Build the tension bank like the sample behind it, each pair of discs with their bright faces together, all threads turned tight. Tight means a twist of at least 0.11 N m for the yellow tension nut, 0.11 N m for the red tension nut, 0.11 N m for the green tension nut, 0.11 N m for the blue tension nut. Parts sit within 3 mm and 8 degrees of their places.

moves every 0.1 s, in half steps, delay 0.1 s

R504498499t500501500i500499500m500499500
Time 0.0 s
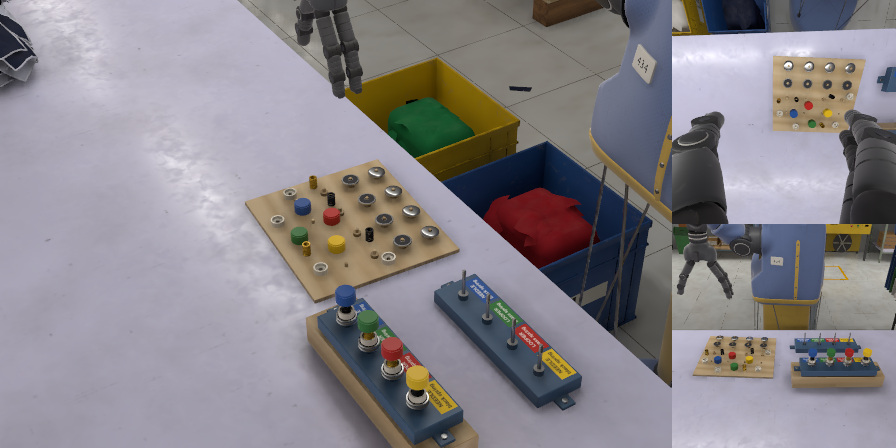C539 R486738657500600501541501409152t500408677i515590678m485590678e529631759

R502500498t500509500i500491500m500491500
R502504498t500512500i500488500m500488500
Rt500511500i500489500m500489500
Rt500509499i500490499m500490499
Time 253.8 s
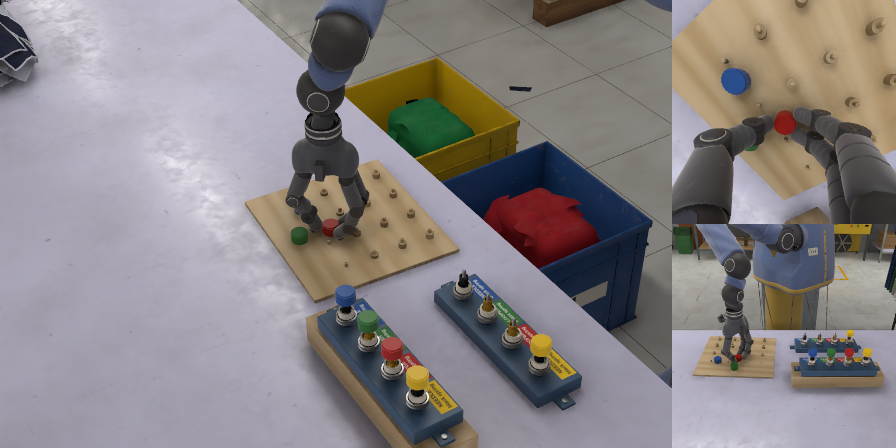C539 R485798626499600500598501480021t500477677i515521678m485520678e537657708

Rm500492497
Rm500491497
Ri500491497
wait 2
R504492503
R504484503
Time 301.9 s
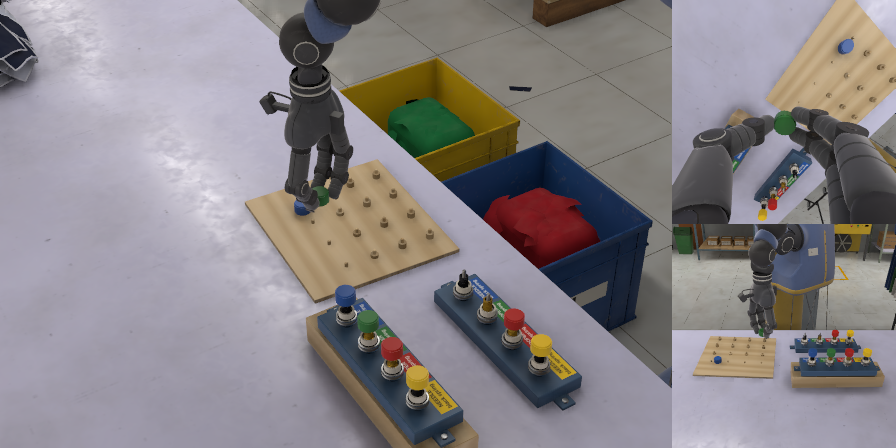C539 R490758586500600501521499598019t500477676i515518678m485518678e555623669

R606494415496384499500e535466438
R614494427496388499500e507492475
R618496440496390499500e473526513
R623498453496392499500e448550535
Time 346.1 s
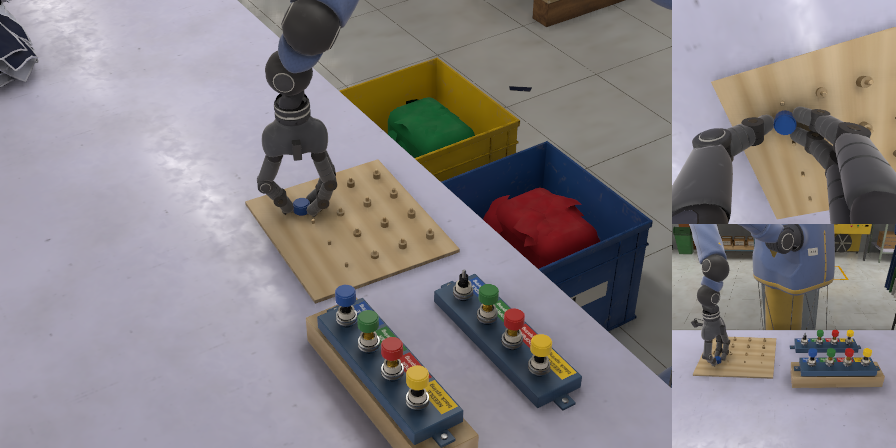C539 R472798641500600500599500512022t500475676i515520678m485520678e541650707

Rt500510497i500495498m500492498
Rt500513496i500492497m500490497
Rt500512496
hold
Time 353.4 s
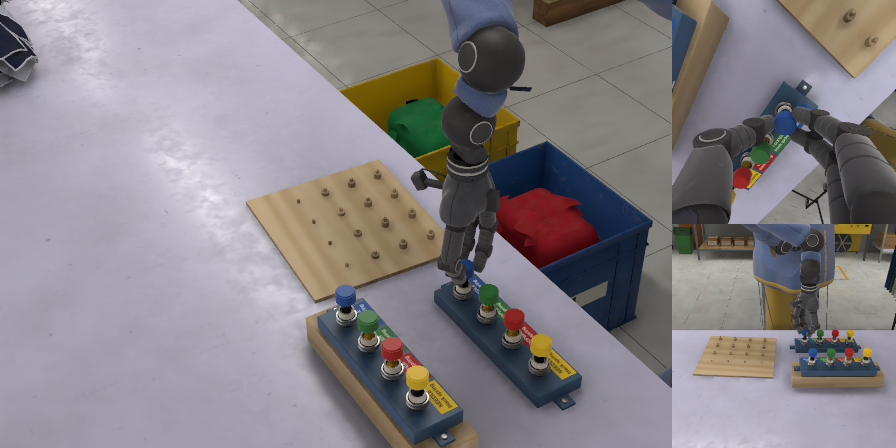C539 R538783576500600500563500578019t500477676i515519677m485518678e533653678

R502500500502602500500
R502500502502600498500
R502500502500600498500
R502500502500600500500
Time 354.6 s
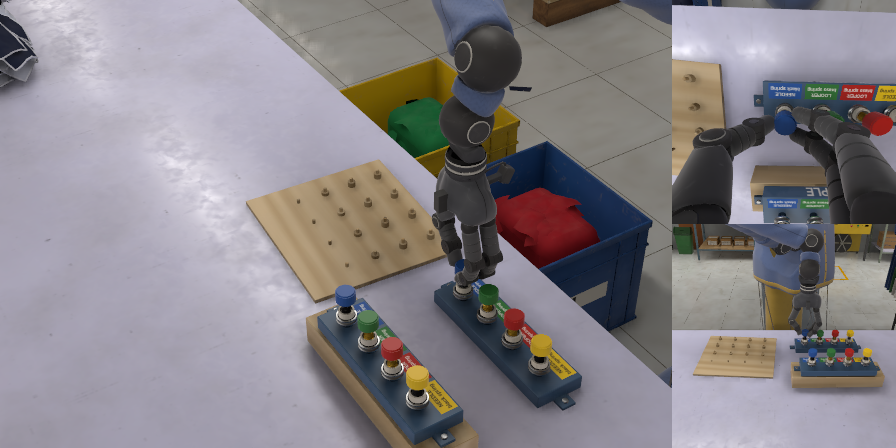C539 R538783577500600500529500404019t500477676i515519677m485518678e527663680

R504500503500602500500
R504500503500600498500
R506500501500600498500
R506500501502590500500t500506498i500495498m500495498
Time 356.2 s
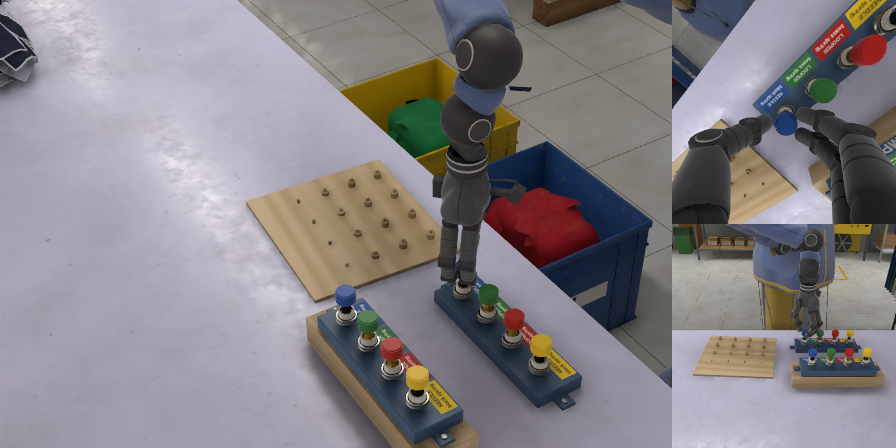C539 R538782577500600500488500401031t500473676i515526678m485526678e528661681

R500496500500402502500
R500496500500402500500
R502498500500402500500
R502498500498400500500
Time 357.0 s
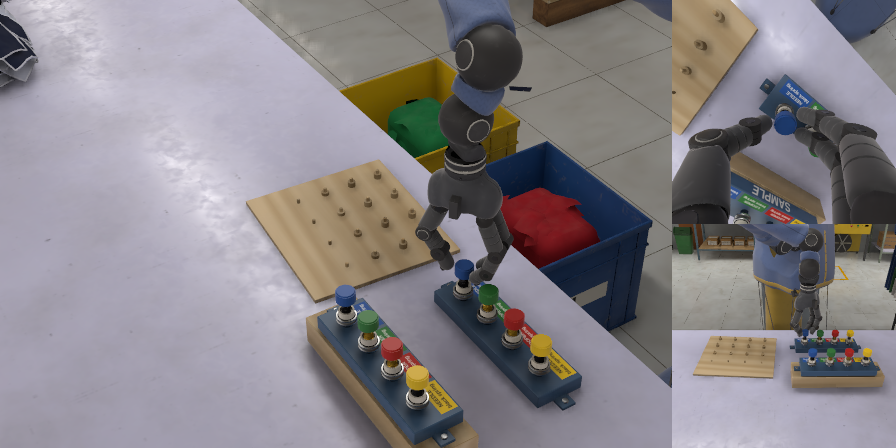C539 R538782576500600500599500483031t500473676i515526678m485526678e533653679

R502496498500400502500
R504496499500400500500
R504496501498402500500
R504498501498402500500
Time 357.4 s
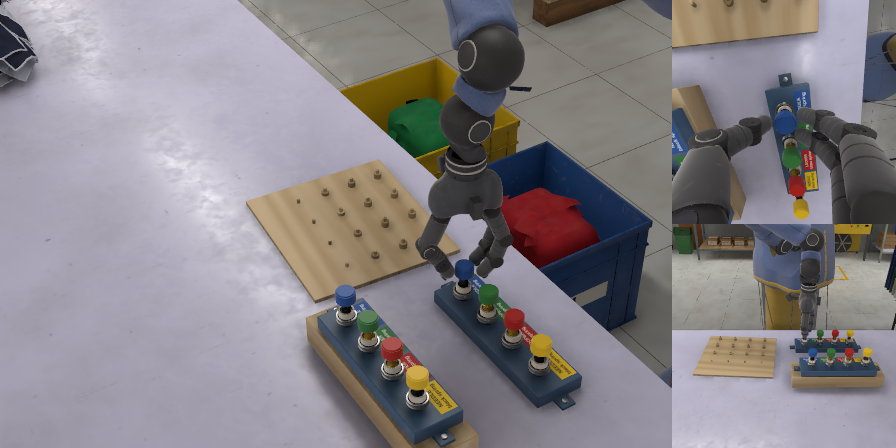C539 R538782576500600500589500545031t500473676i515526678m485526678e536648676

R504498501498402502500
R504496499500400502500
R504496499500400500500
R504496499498402500500
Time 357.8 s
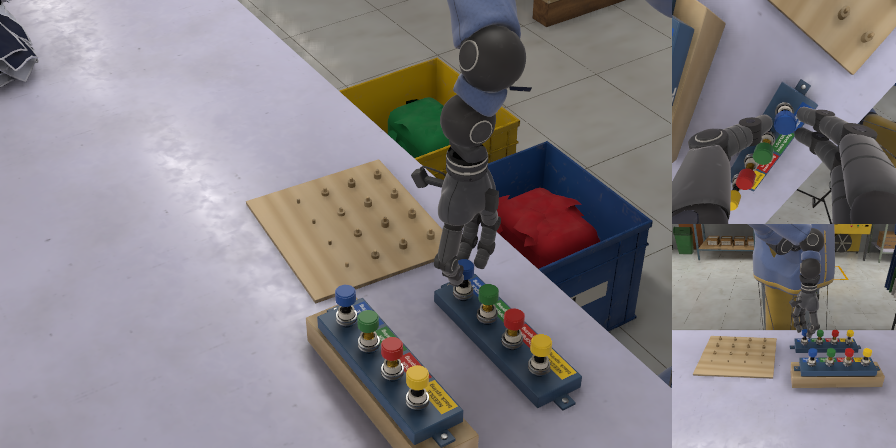C539 R538782576500600500537500593031t500473676i515526678m485526678e539642673

R504496503498402500500
R505496503498400502500
R506496501498400502500
R504496501500402500500
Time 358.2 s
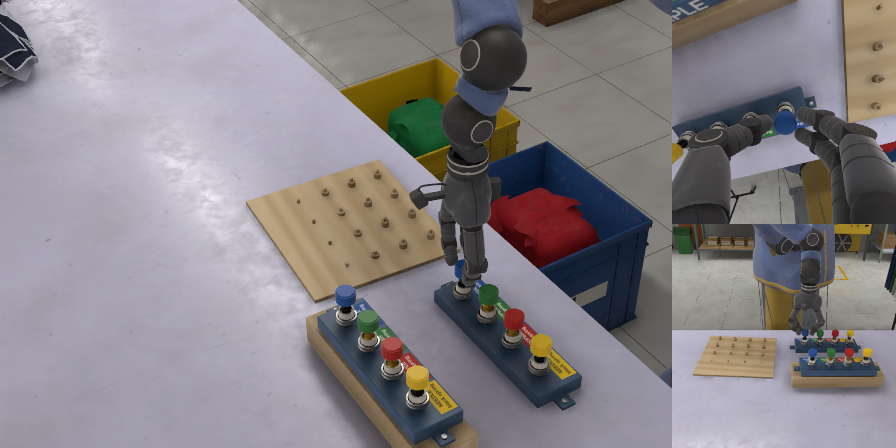C539 R538782576500600500467500594031t500473676i515526678m485526678e542638672

R504496503500402500500
R504498503498402500500
R504496503498400500500
R503496505498400502500
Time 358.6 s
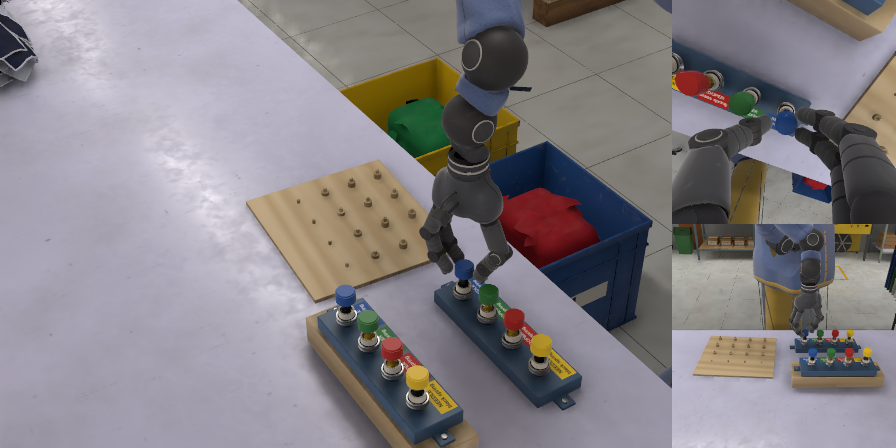C539 R539782576500600500413500549031t500473676i515526678m485526678e546633669

R504496503498402502500t500502500i500498500m500497500
R504498503500422500500t500504500i500496500m500495500e491510502
R502498502500444500500m500495500e477528512
R502498502500470500500t500504500i500496500m500495500
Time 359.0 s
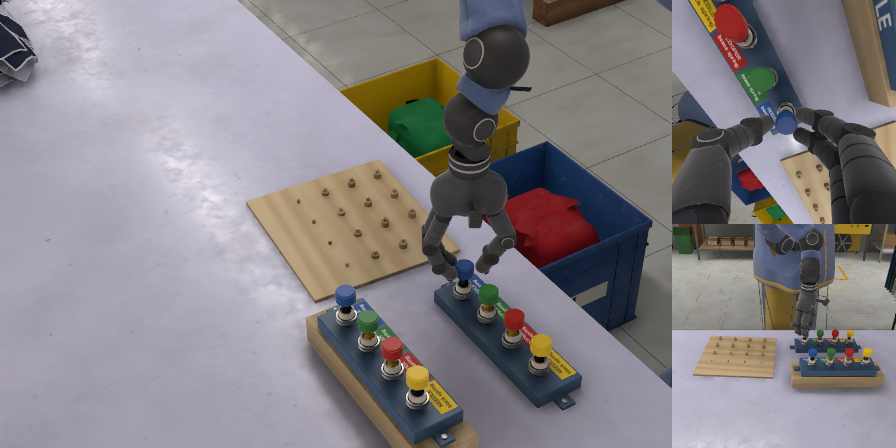C539 R539782576500600500400500494024t500476676i515523678m485522678e546633669

R502496502500488500500t500504501i500496501m500495500
Rt500499500i500496500m500495500
Rt500501499i500499499m500498499
R504498501500502500500t500506497i500496498m500495498
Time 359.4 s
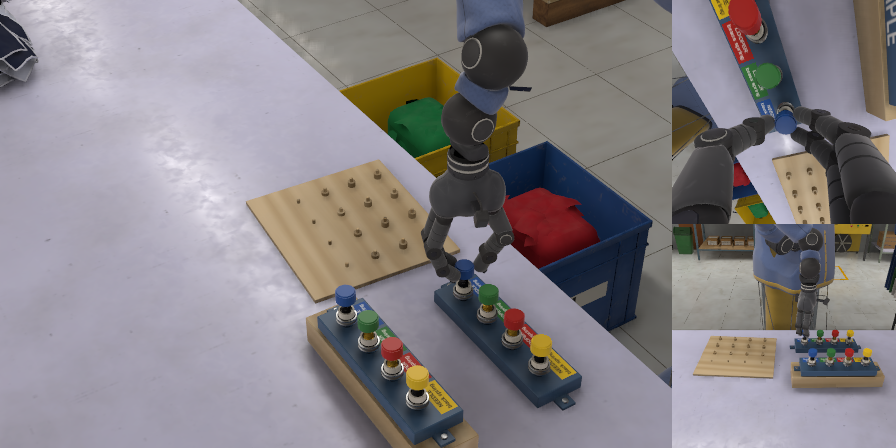C539 R539782577500600500401500489022t500476677i515521678m485520679e546633669

R504498501500528500500t500511496i500493497m500492497
R504496499500560500500t500512496i500492497m500491496
R504496499500584500500
R502496498502594500500i500492498m500490497
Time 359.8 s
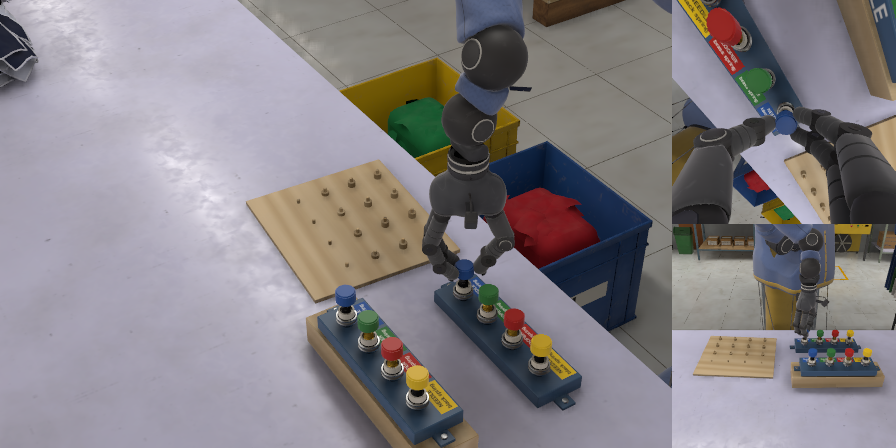C539 R539782576500600500403500525019t500478676i515521677m485519678e544636671

R502496498502598500500m500491497
R502496498500598500500
R502496498500598500500
R500496500500600500500
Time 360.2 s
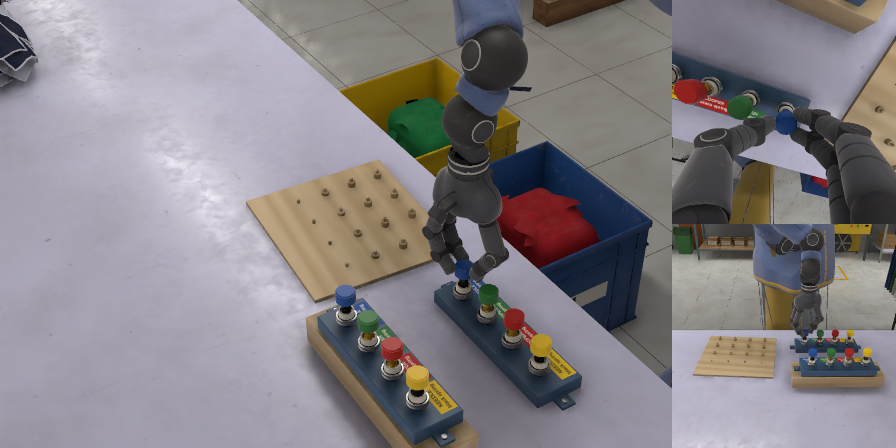C539 R539782576500600500443500582019t500478676i515521678m485519678e540640673

R500496500502600500500
R500496500502598500500
R500496500502598500500
R500496502500600500500
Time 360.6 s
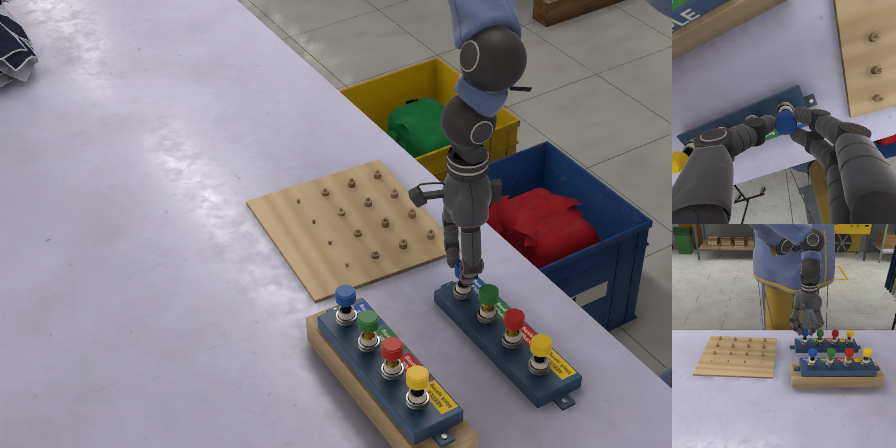C539 R538782576500600500511500599019t500478676i515521678m485519678e537645674

R502496502500600500500
R502496502500600500500
R502498502502598500500e480532508
R502496502502598500500
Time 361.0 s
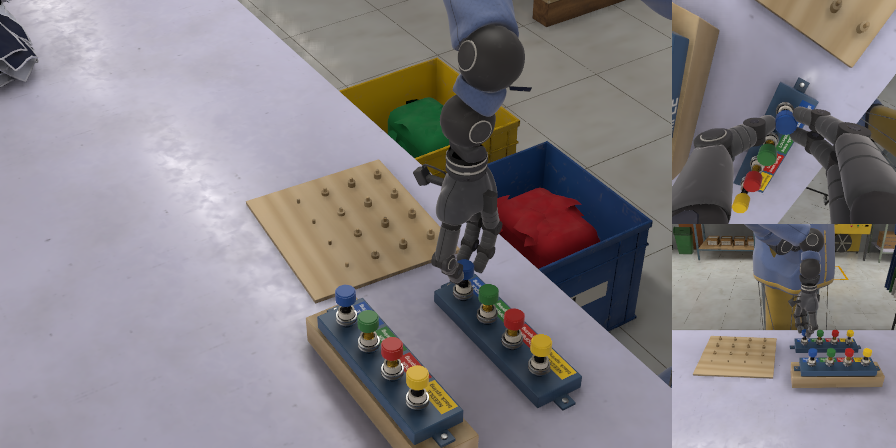C539 R538782576500600500574500567019t500478676i515521678m485519678e534650677

R502496502502598498500
R501496504500600500500
R503496505500600500500
R503496505500598500500
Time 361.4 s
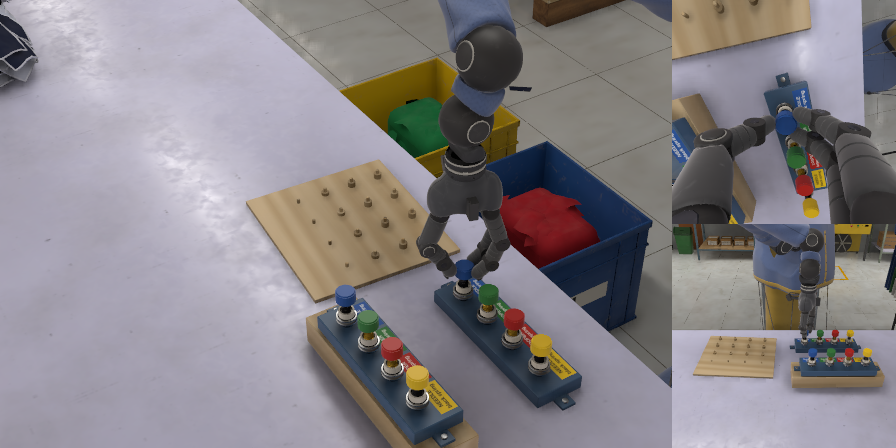C539 R538782576500600500600500501019t500478676i515521678m485519678e531655679

R504496503502598498500
R505496503502598500500
R505496503502600500500i500491497
R505496503500600500500
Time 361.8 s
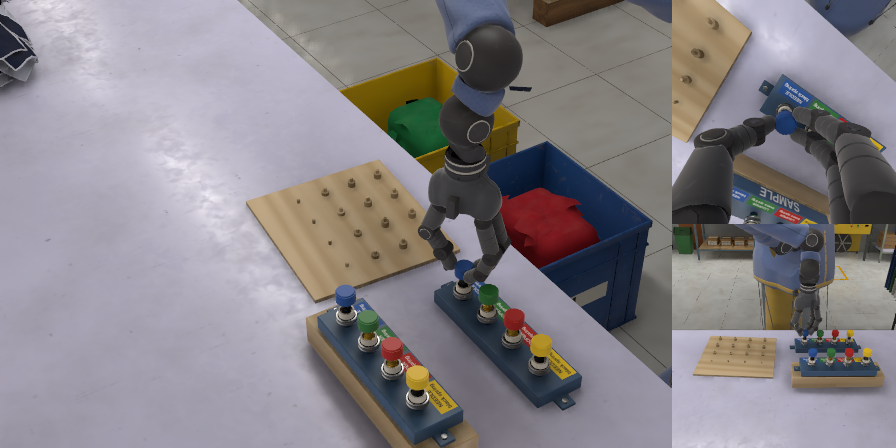C539 R538782577500600500576500435019t500478676i515520678m485519678e530658680

R505498503500598500500
R505496503500598500500
R505496503500598498500e487528506
R506496501500600498500
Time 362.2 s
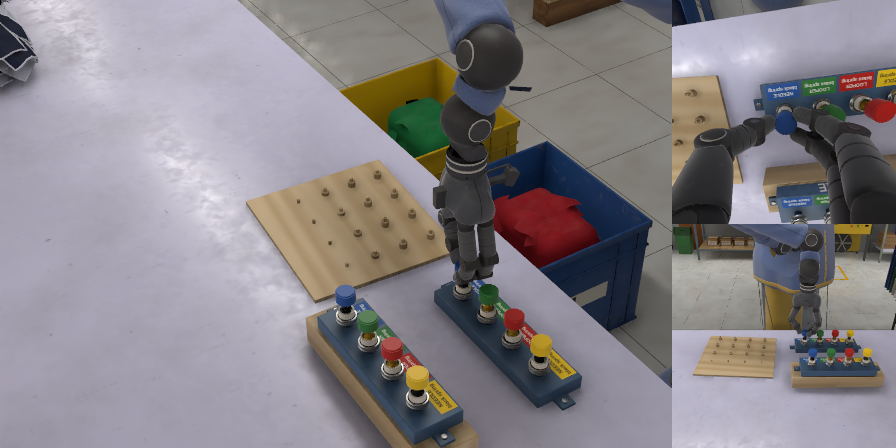C539 R538782577500600500515500401019t500478676i515521678m485519678e528662681

R506496501502600500500
R506496501502598500500
R506496499500592500500t500507498i500494498m500494498
R506496501500572500500t500501500i500499500m500499500e504492499
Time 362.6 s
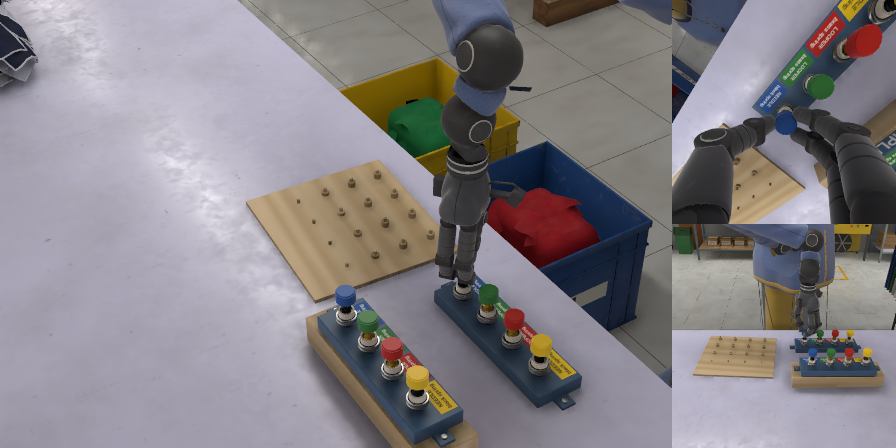C539 R538782577500600500441500419020t500478676i515521678m485519678e527664681

R504496501500546500500t500499500i500501500m500501500e509480496
R504496501500522500500t500497500i500502500m500502500
Rt500496500i500503500m500503500
Ri500503500m500503500
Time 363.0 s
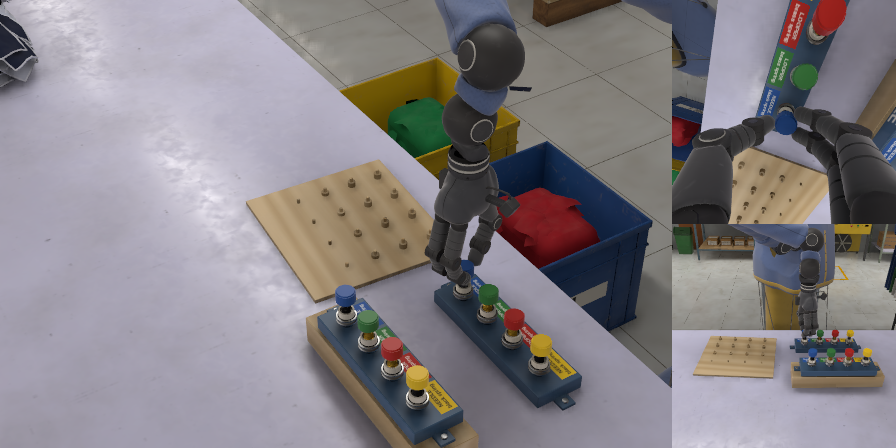C539 R539782577500600500430500429025t500475676i515523678m485522678e528661681

R502498500500500500500t500499500
Ri500502500m500503500
R504496501500490500500t500499500
R504496501500460500500
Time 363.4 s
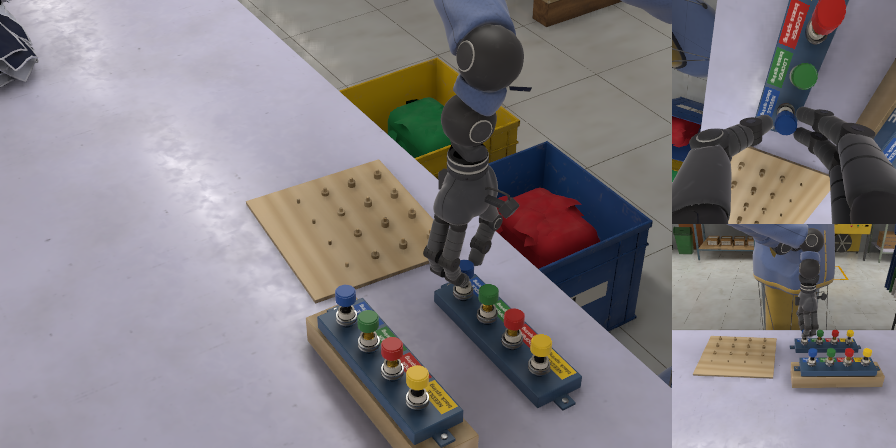C539 R539782577500600500432500427029t500474676i515525678m485525679e528661681

R502496502500430500500
R500496502498412502500
R500496502498404502500
R502496500498402500500
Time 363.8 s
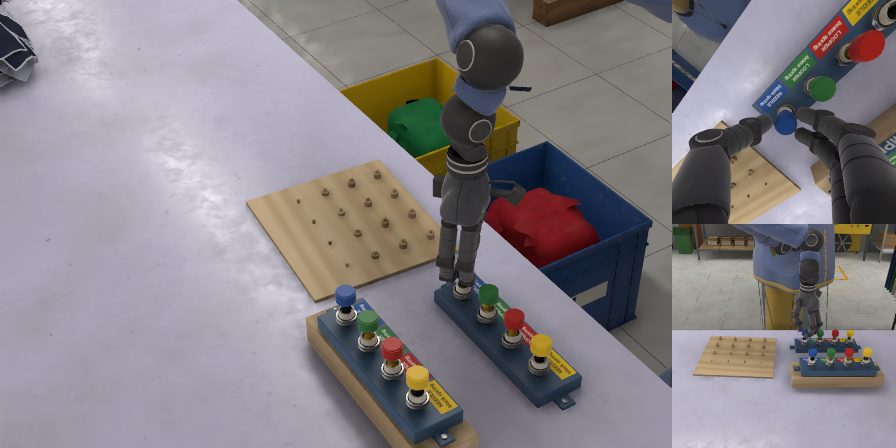C539 R538782577500600500493500400031t500473676i515526678m485526679e530658680

R502498500500400500500
R500498500500400502500
R500496500500402502500
R502496500498402500500
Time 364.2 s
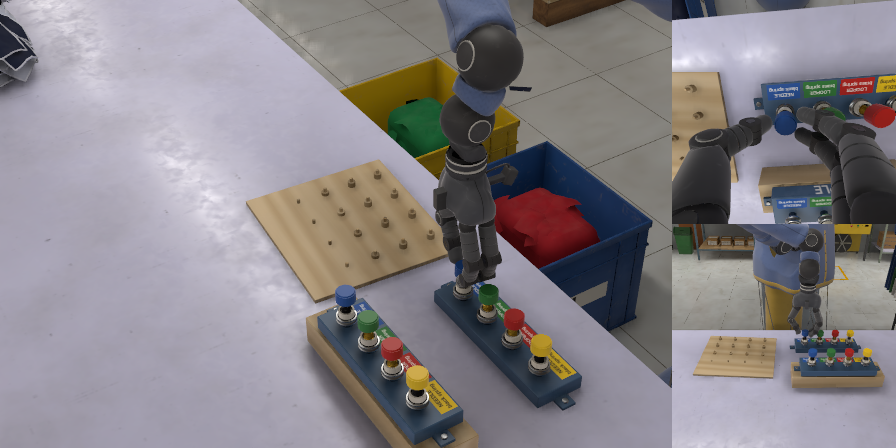C539 R538782577500600500560500420031t500473676i515526678m485526679e532654679

R502496498498402500500
R502496500500400502500
R502496498500400502500
R502496498498402500500
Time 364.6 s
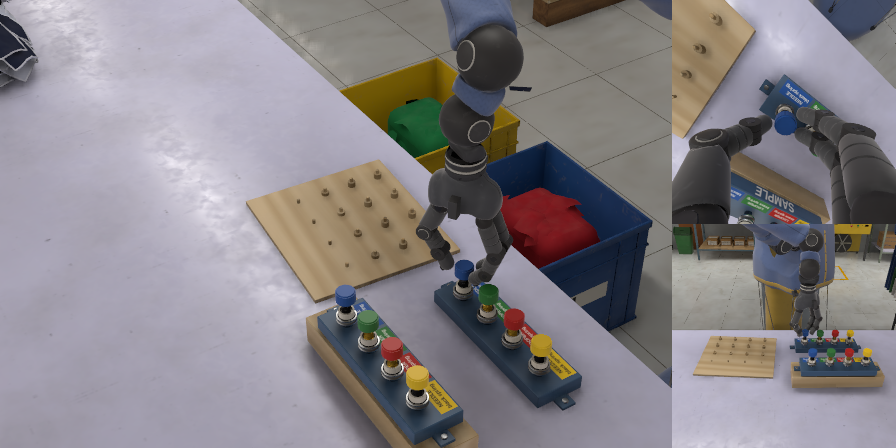C539 R538782577500600500596500472031t500473676i515526678m485526679e534649677

R502496500498402500500
R502498500500402500500
R504498499500402502500
R504496499498400502500
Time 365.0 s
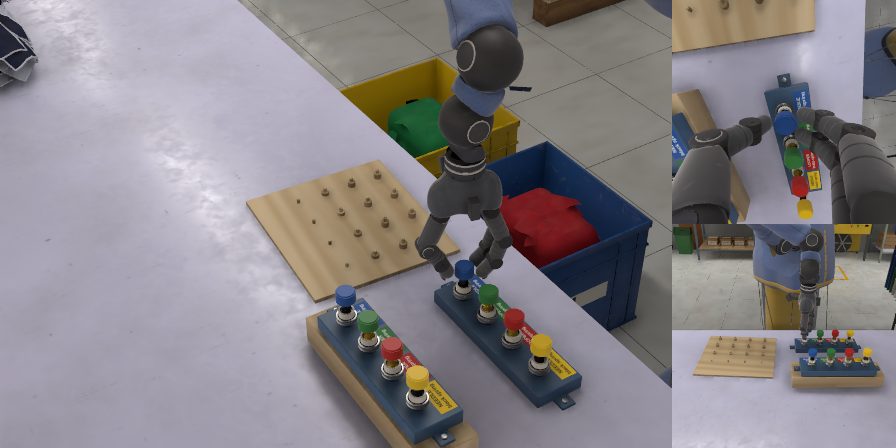C539 R538782576500600501591500541031t500473676i515526678m485526679e537645674

R504496499498400500500
R504496501498402500500
R504496501498402502500
R504496501498400502500
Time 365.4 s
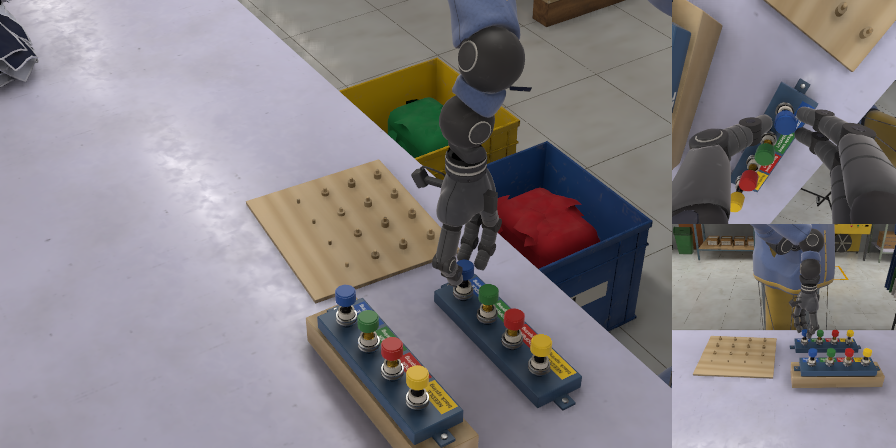C539 R538782576500600500541500591031t500473676i515526678m485526679e540640673

R504496501500400500500
R506496501500402500500
R506496501498402500500
R504496503498402502500
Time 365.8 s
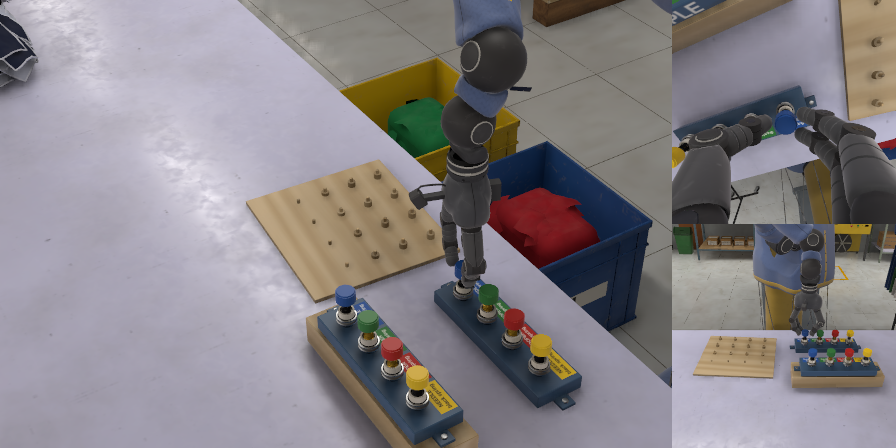C539 R538782576500600500471500596031t500473676i515526678m485526679e544635670

R504496503498402502500
R504496503500402500500
R504496503500400500500
R504498503498400500500
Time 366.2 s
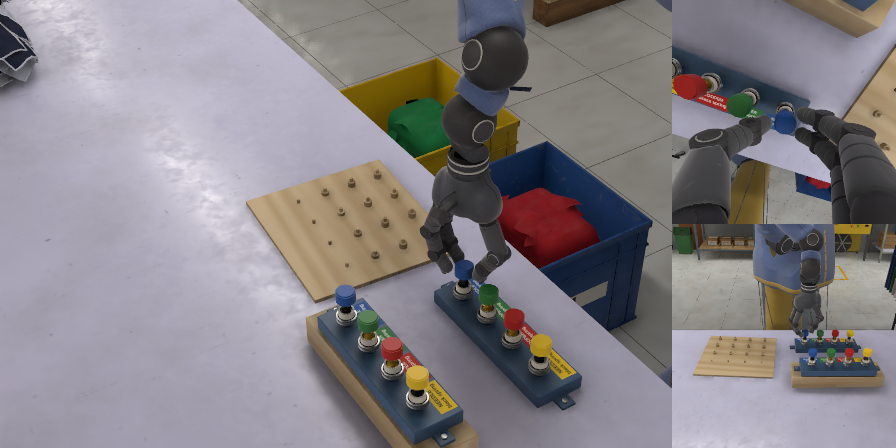C539 R539782576500600500415500553031t500473676i515526678m485526679e548630667

R503498505498400500500t500501500i500499500m500498500
R504496503498416500500t500505500i500494500m500494500e500502498
R504496503500438502500e482522511
R504498503500464502500t500505500i500494500m500494500
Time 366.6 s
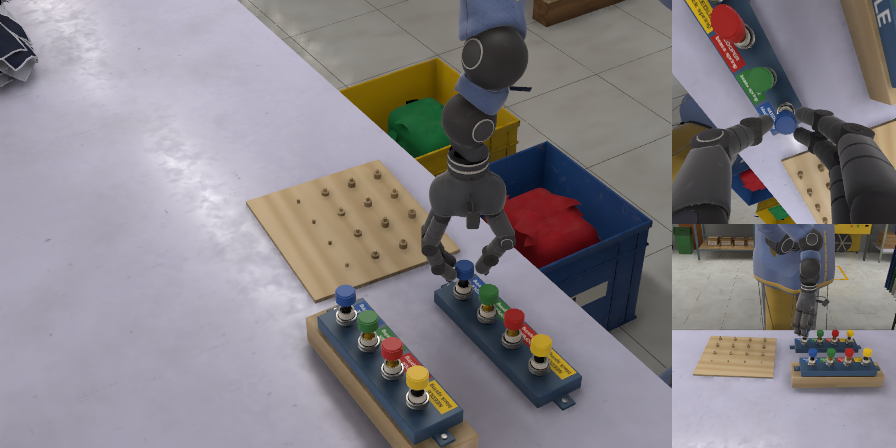C539 R539782576500600500400500495023t500476677i515522678m485522679e549629667

R502498502500486500500t500502500i500499499m500494499
Rt500499500m500494500
Rt500503499i500497499m500498499
Rt500507497i500493498m500495498
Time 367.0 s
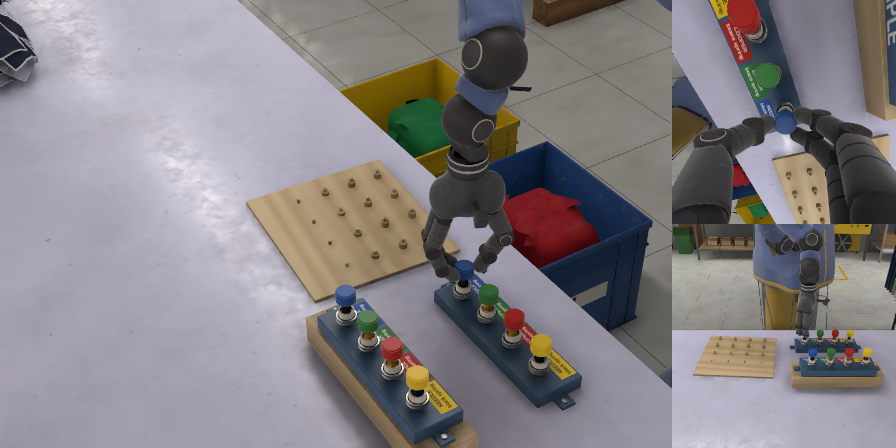C539 R539782577500600500401500489022t500476677i515522678m485519679e549630667

R504498501500520500500t500511497i500491498m500493497
R504498499500554500500t500509497i500492498
R504496499500580500500
R502496498500592500500t500509497i500492498m500492497
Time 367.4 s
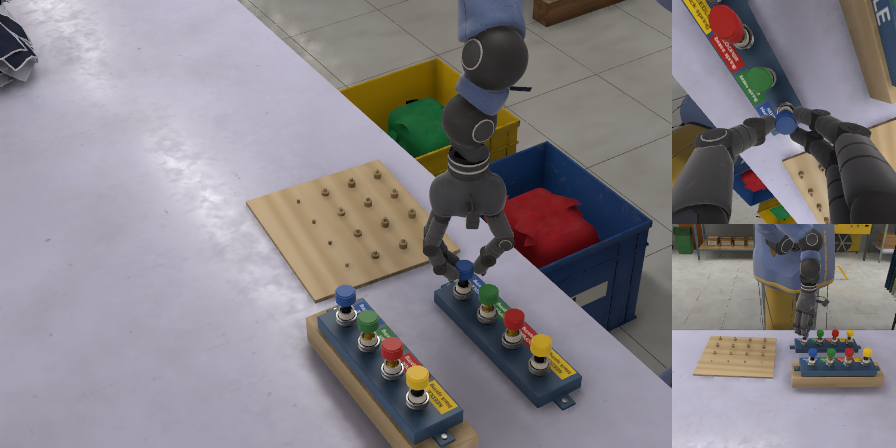C539 R539782576500600500405500530019t500478676i515521678m485519678e547632669

R502496498502598500500t500511496i500490497m500491497
R502496498502598500500
R502498498500600500500
R502496498500600500500
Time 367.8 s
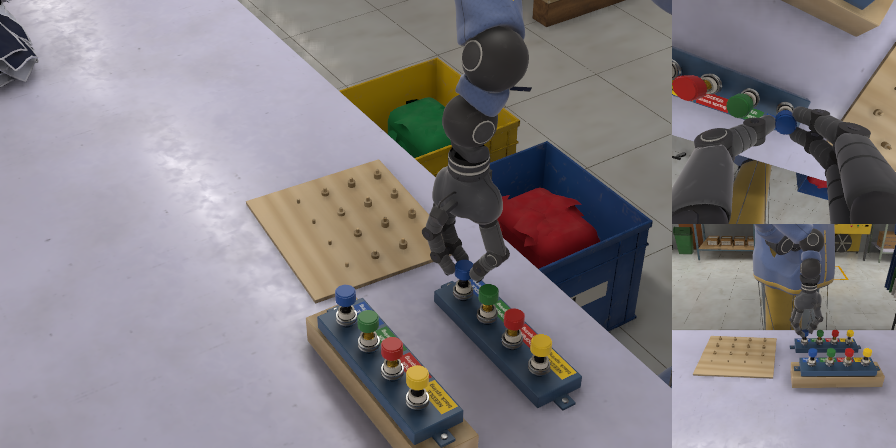C539 R539782576500600500440500580019t500478676i515520678m485519678e543637671

R500496500500600500500
R500498500500598500500
R500496500500598500500
R500496500502600498500
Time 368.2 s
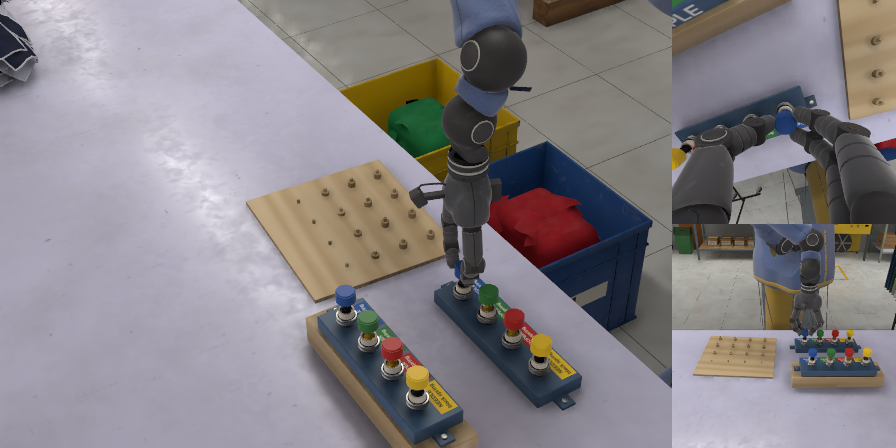C539 R538782576500600500517500599019t500478676i515520678m485519678e539642674

R500498500502600498500
R500498502500598500500
R502496502500598502500
R501496504502600500500
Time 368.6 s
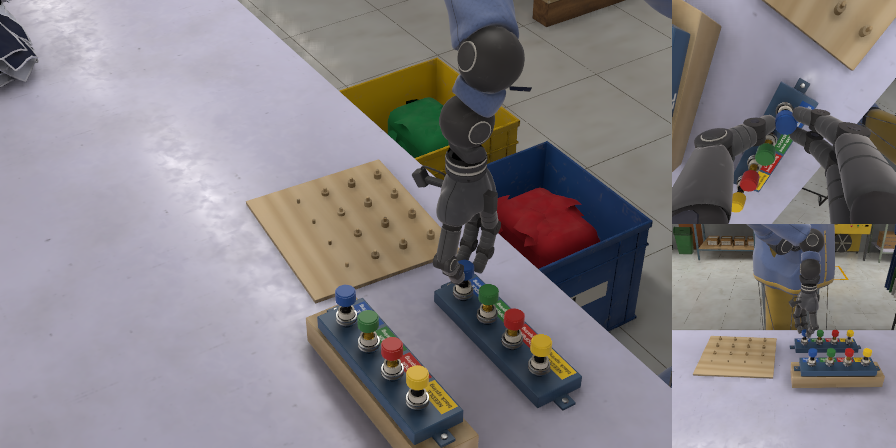C539 R538782576500600500572500570019t500478676i515520678m485519678e536647676

R502498502502600498500
R502498502500598500500
R503496505500598500500
R503496505502598500500
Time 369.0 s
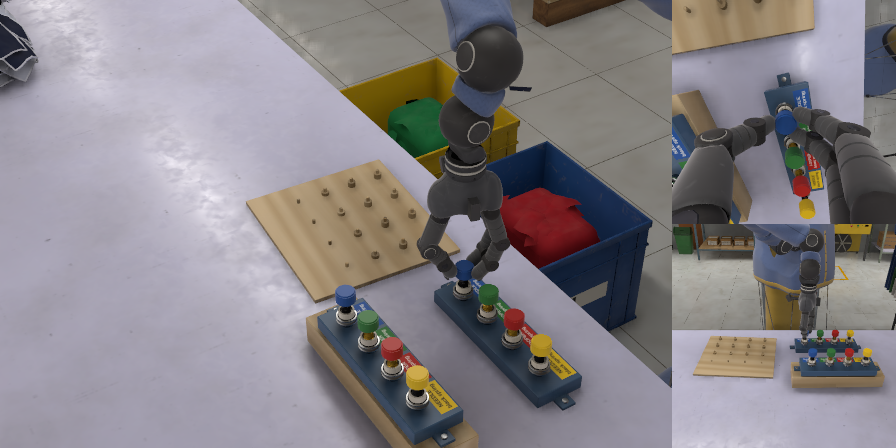C539 R538782576500600500600500496019t500478676i515520678m485519678e533652678

R503498505502600500500
R504498503502600500500
R505496503500598500500
R505498503500598500500
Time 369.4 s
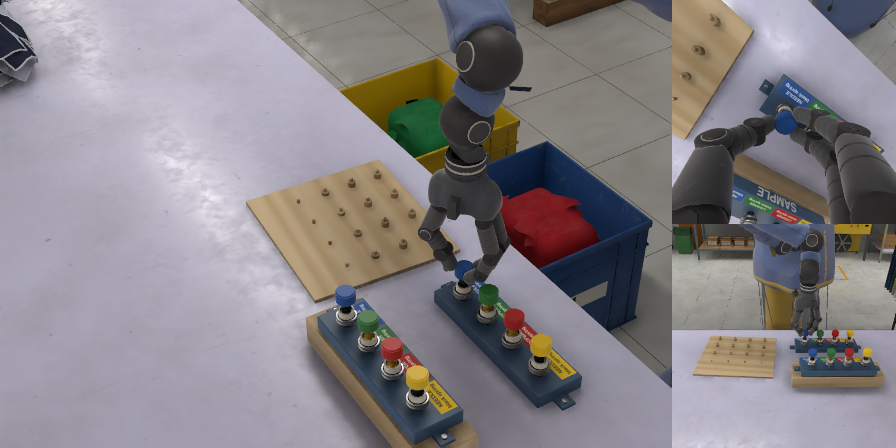C539 R538782577500600500578500438019t500478676i515520678m485518678e531656679

R505498505500600500500
R505496503502600498500
R505498503502598498500e487528506
R505498503500598500500
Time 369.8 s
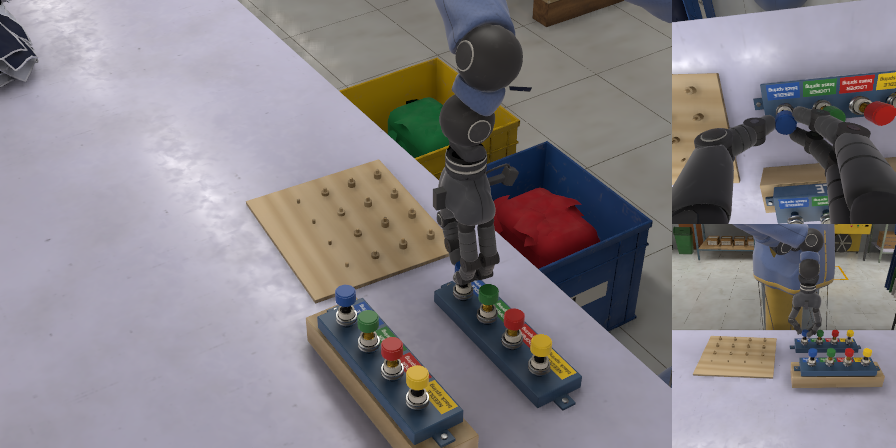C539 R538783577500600500509500400019t500478676i515520678m485519678e529660680

R506496501500600500500
R506496501502600500500
R506498501502594500500t500508497i500493498m500493497
R506498499500576500500t500503499i500497499m500498499
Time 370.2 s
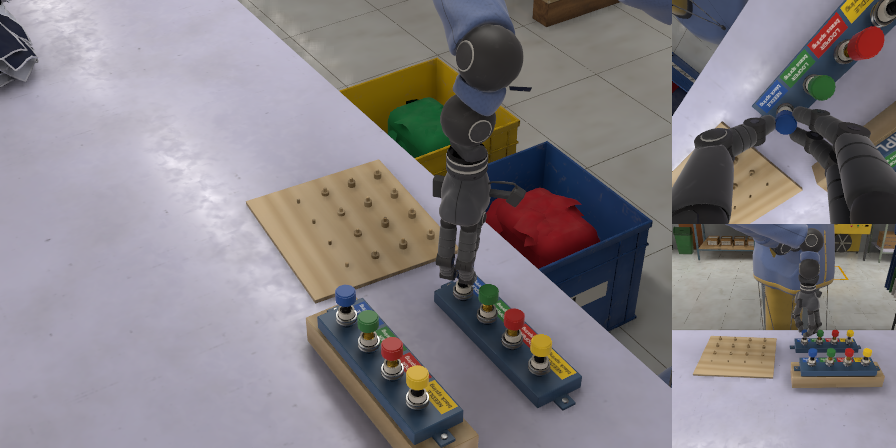C539 R538783577500600500449500414019t500478676i515520678m485519678e528663681

R506496501500552500500t500499500i500501500m500501500
R504496501500526500500t500498500i500502500m500502500
Rt500497500i500503500m500503500
Rt500496500i500504500m500504500
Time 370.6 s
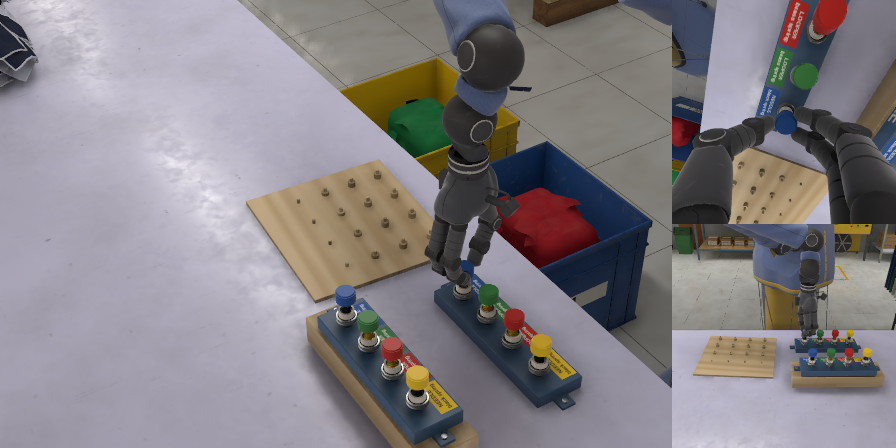C539 R539782577500600500430500429024t500476676i515523678m485521678e527664681

R504498501500500500500t500496500
Rt500498500m500504500
hold
R502496500500494500500
